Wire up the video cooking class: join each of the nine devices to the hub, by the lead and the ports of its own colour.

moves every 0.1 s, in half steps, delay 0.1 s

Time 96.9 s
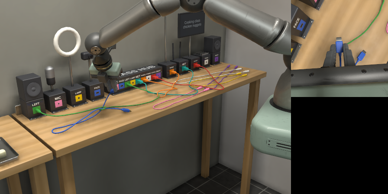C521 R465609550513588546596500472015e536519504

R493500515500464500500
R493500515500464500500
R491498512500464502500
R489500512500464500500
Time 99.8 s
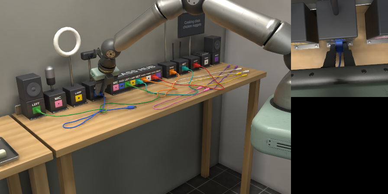C521 R448620573469588536576500565015e541525529

hold
R487502522505500505500
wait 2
R490502516
R493502511503500503500
R497500505
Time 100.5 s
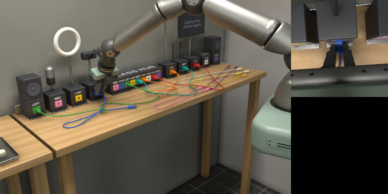C521 R448620573470588536576500565015e541525529

R500500502502500502500
R502500500
hold
hold
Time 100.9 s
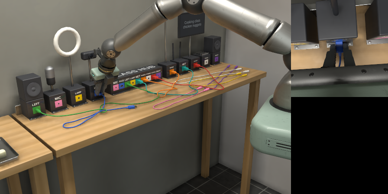C521 R448620573469588536576501565015e542524529

R500500502500500498510
R500500500500500498506
hold
R500500498
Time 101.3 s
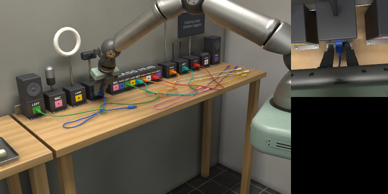C521 R448620573469588536576500565021e541524529

R502498498
R508482492
R514464485500504500500
R517464481500516500500
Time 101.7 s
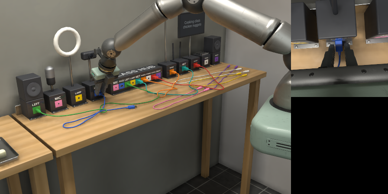C521 R449619572469588536576500565021e542522528

R520478482500528500503
R520486484500534500500
R520490486500536500500
R520492486500536500500
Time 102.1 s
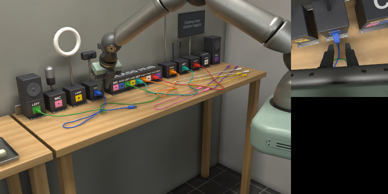C521 R453613568476588541586500550024e542517521

R520492484500536500500
R520494486500536500500
R518498486500536498500
R520500486500536498500
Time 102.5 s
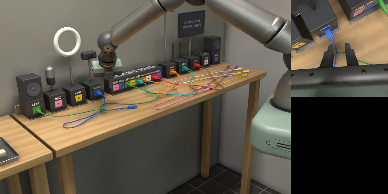C521 R457611565488588546597501525024e540516515

R518500486500536500500e490508488
R517498487500536500500e492510492
R517500487500536500500
R518502486500536500500
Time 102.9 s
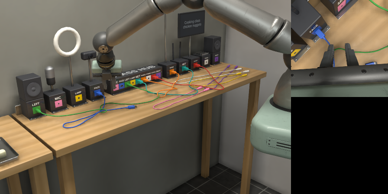C521 R461611562501588547600500497024e538518511

R520500486500536500500
R518500486500536500500
R518500486500534498500
R519502488500536498500
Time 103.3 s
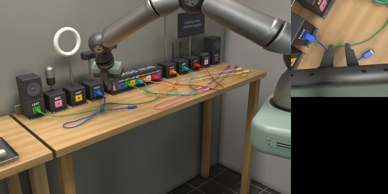C521 R466611559515588545594500467024e535522509

R517500487500536500500
R517500487500536500500
R518500486500536500500
R518500486500536500500
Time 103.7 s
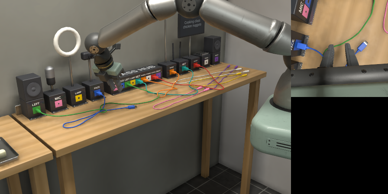C521 R469611556526588540584500445024e534525508

R518500486500534500500
R519502488500534500500
R519504488500536500500
R520510486498538500500
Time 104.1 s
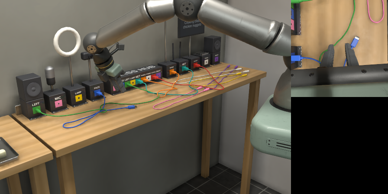C521 R473611553535588532566501425024e533527509

R520514486498536500500
R520518486500536500500
R520520484500536500500
R520520486500534500500
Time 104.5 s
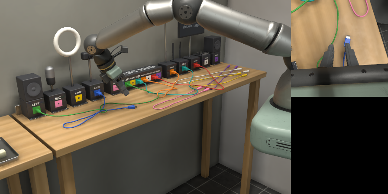C521 R478614550543588520543500410024e532530510

R517516487500530500500
R512512490500524500500
R507508495500514500500
R504504499500506500500
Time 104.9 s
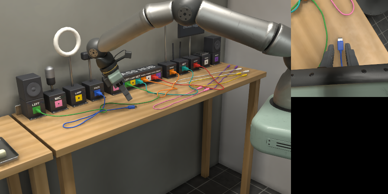C521 R481618547546588510521500402024e532531511

hold
hold
R500520500
R502540500500498500500
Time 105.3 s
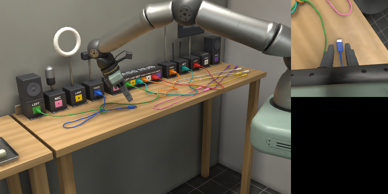C521 R482618547546588509518500402024e532531512

R502542500e496520509
R500530500
R500516502
R500506500
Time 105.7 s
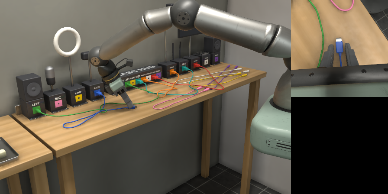C521 R482626548546588509519500402024e531535513

hold
R500500500500500500476
hold
hold
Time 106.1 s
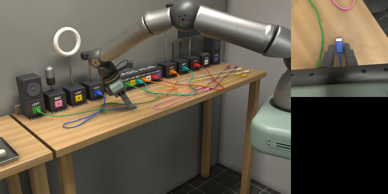C521 R482627548546588509519500402015e531535513

hold
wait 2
R500478500500494500500
R502456502500486500500
R502448509500476500500
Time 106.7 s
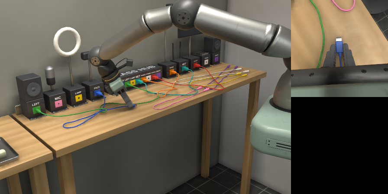C521 R482624548546588511522500403015e531534513

R502452517500470500500
R502454519500466500500
R503460521500464500500
R503466523500464498500
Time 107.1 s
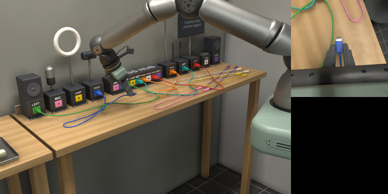C521 R483613551542588521544500410015e535525510

R503470523500464498500
R501480521500464500500
R500488520500464500500
R499496522500464500500
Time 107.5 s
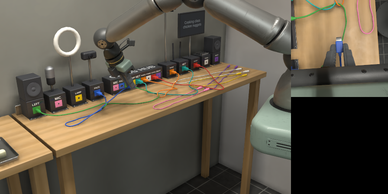C521 R483608556535588532567500426015e538517509

R499500522500464500500
R500500520500466502500
R500500520500466502500
R500500520500464500500
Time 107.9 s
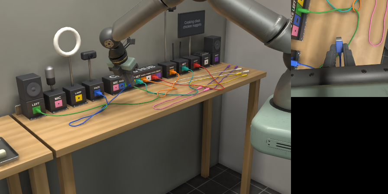C521 R483607561523588541586500450015e542511509

R498500520500464500500
R500500520500464500500
R499498522500464500500
R499500522500464500500
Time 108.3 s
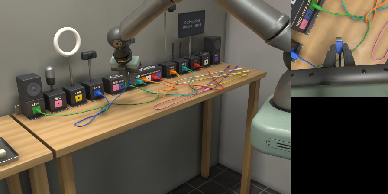C521 R482607565513588545596500472015e545508510

R500500520500464500500
R500500520500464500500e522480519
R500500520500466500500
R499500522500466502500
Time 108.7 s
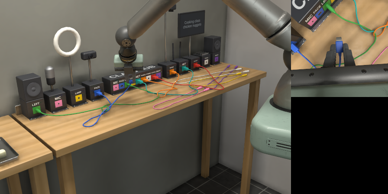C521 R482607570500588547600500499015e549504513

R497500522500464502500
R496504526500464500500
R495510530500464500500
R492516535500464500500
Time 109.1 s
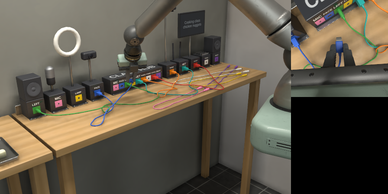C521 R481608575487588545596500526015e553501518

R489520539500464500500
R486522542500464500500
R486522542500466500500
R488526536500472502500
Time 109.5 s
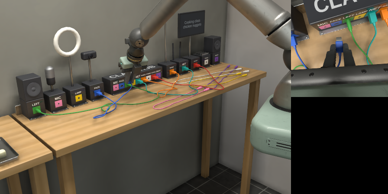C521 R478613585475588540584500554015e557505531

R487534530500476502500
R487532520500484500500
R491528512500492500500
R495514505
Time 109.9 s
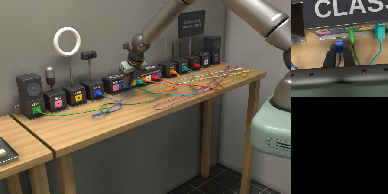C521 R476619590470588536577500564015e557509537

hold
R500500500
hold
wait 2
R495500505500498500500
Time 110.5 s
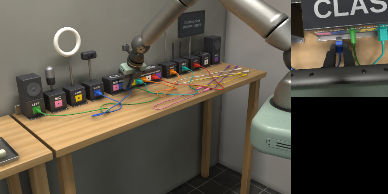C521 R475620590469588536577501564015e556511538

R492500510
R491500512
R489498512
R489500514
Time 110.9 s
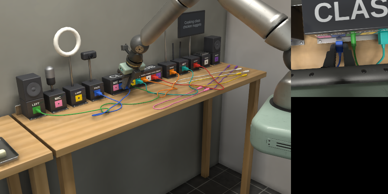C521 R474620592469588536576501565015e556512540

R487502520502500500500
R485502523503500503500
R482502525
R487502522
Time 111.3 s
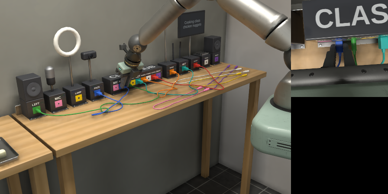C521 R472620594469588536576500565015e555515542

R487502522505500505500
hold
hold
R491502514503500503500
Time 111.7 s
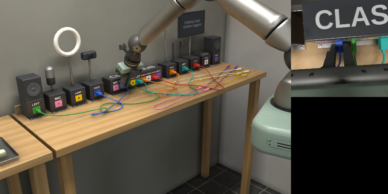C521 R472620594470588535576500565015e555515542

R494502509
R497500503502500502500
R500500500
hold
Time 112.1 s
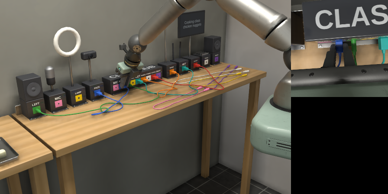C521 R472620594469588535576500565015e556514542

hold
R500500500500500498510
R500500500500500498506
hold
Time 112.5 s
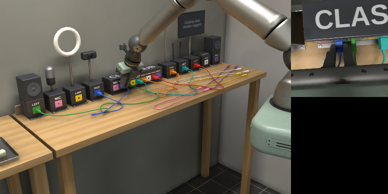C521 R472620594469588536576500565023e555514541

hold
R502498498
R508482492
R515464487500502502500e521468490
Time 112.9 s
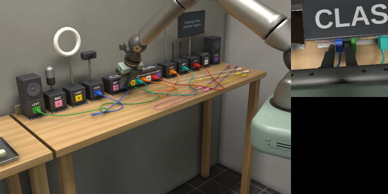C521 R473620593470588536576500565021e555514541

R529462488500514502500e519462480
R543470493500526500500e509462467
R552478495500532498500
R562486500500536498497
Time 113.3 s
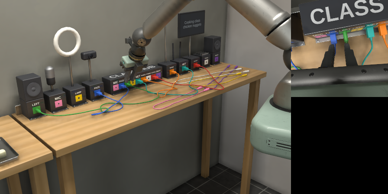C521 R480612591474588540584501554021e559506536

R572494500500536500500
R578498499500536500497
R582498500500536500500
R582500500500536498500
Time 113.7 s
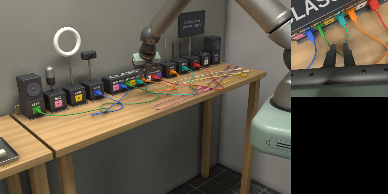C521 R496611591485588545595501530015e560499528

R584500500500536498500
R584500500500536500495
R584500500498536500500e517482489
R584500500498536498500e516484493
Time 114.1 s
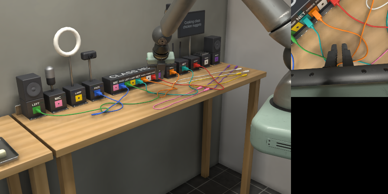C521 R515611592498588547600501503010e562495522

R584500500500536498500e514486491
R582500498500534500500e512488490
R584500500500534500500e514488493
R584500500500536500497
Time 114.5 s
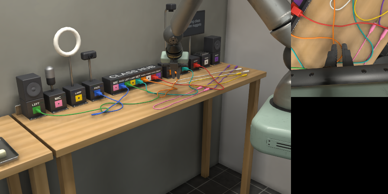C521 R533611592511588546597501476010e565491520

R584502499500536498500
R582502500500536498500
R576508501498536500500
R569516501498536500500
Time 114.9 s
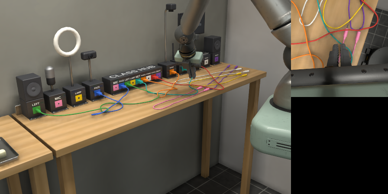C521 R553612592524588540585500448004e569489520

R559524501500534500500
R548528498500530500505
R533524499500522500505
R520516500500514498497
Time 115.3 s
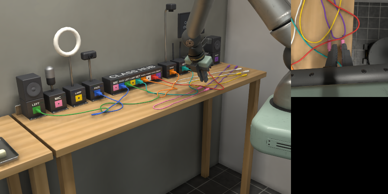C521 R563617592532588534573500431009e567492523

R510508500500508498500
hold
hold
hold
R491514494500502500518
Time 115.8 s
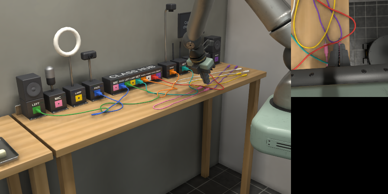C521 R565618593534588533569500428001e565493524

R486528489500504500500
R492530492
R500526500
R505522505
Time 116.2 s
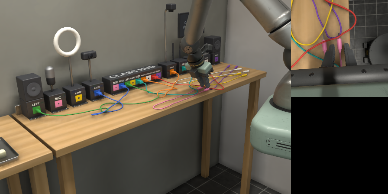C521 R564623591535588532568500426019e562496525

R505518505
R505510503
R502504502
hold
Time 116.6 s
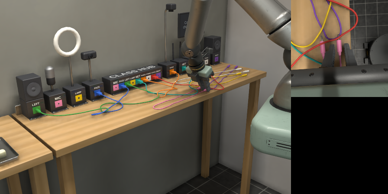C521 R565627592535588532568500426019e560499526

hold
R500500500500500500480
hold
hold
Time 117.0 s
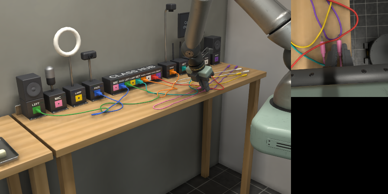C521 R565627592535588532568500426009e560499527

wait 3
R489496487
R481488475
R491468469500494500500e522470476
R509448471500490500500e544450469
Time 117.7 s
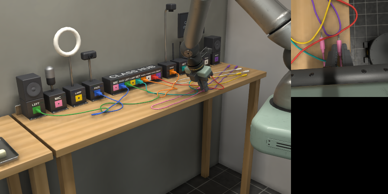C521 R562625589535588532568500426009e559498524

R509424471500486502500e559438456
R494410470498482500500e571436448
R484404470498478500500e577440448
R474408472500474500500e575448451
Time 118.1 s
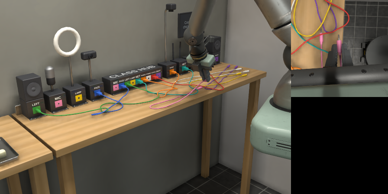C521 R563610583531588535575500434009e572486515

R454434477500470498500e549468466
R434464485500466498500
R420486492500464500500
R417496494500464500500
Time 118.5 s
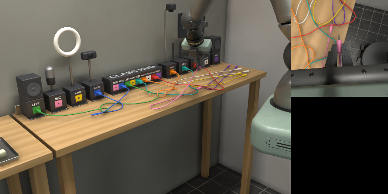C521 R553595578522588542588500453009e583478508

R417500496500464500500
R415500495500464502500
R417500496500464502500
R415502495500464500500
